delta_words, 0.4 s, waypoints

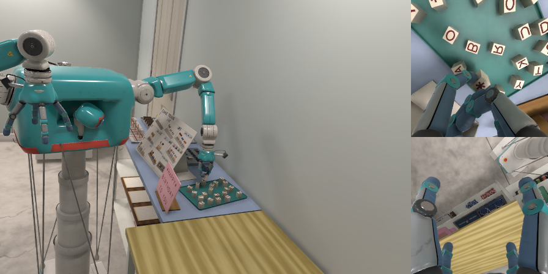R -388 317 763, 0 100 0, 81 0 58, 126, tips 0 -73 123, 72 0 123, 0 72 123, -72 0 123. L 102 675 1353, 6 99 -8, 68 -10 -73, 0, tips 0 -24 80, 13 0 124, 0 5 96, -13 0 124. Base. Camera 759, 5 34 94, 99 -15 0

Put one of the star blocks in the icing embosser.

R right 0 L right 16 up 5 away 120 ccw 27 tipleft 3t500500505i485500493m500507489r514500493 B500500500
